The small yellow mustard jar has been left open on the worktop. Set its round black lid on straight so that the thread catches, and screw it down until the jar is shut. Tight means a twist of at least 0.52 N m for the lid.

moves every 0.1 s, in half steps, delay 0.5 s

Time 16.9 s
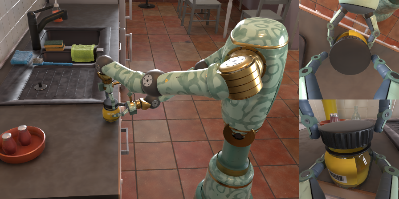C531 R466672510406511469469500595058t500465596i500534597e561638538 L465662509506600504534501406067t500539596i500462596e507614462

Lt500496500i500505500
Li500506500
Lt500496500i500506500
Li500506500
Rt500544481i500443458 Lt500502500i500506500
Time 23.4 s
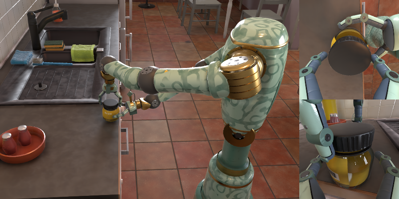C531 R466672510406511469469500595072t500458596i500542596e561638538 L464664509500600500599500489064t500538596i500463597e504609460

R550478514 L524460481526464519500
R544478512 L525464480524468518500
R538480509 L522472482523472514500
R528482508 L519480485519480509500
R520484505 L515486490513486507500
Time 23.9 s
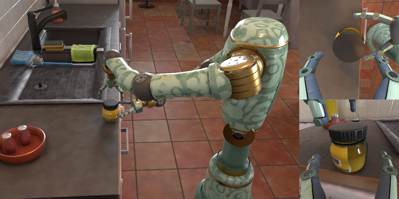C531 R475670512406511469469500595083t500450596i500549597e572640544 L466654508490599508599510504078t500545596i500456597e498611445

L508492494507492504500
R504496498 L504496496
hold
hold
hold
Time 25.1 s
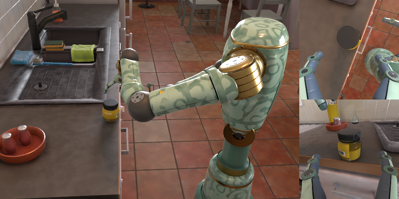C531 R485665516406511469469500595083t500451596i500549597e583640547 L471646503472593524592519534078t500545596i500456597e497614432

hold
hold
hold
hold
hold
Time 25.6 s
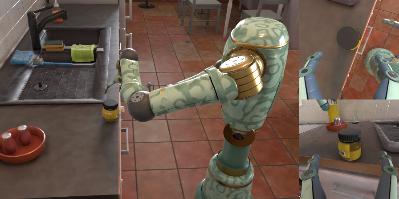C531 R485665515406511469469500595083t500451596i500549597e583641547 L471646504472593524592519534078t500545596i500456597e497614432

hold
hold
hold
hold
hold
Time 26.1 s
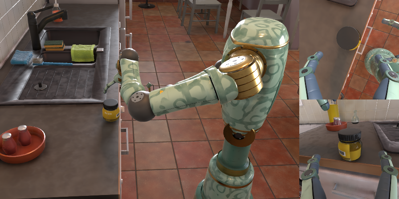C531 R485665515406511469469500595083t500451596i500549597e583641547 L471646504472593524592519534078t500545596i500456597e497614432

done
